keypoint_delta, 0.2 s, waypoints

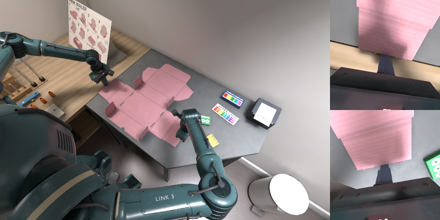R 100 761 286, 1 100 -1, 60 0 80, 0. L -363 761 624, 0 100 1, -58 1 -81, 0. Base. Camera 1594, 0 87 50, 100 0 0

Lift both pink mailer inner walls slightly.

R480493514520499480525499488 L520493487474497516474497516 B501501500
